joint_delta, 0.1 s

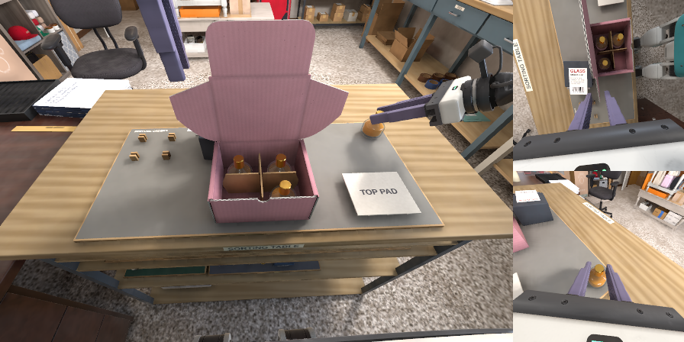R joints 36 55 -14 83 -90 72 -41, 601 -354 74, 55 55 -63, 70 -71 0, 36. L joints 125 20 -101 70 -58 100 -40, 496 100 259, 0 -5 -100, -100 1 0, 30. Torso joints 279. Base. Head -3 50. Camera 147 -4 413, 64 -4 -77, -6 -100 0

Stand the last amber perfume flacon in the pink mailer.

R499501501501501500500474 B500500500 E500500
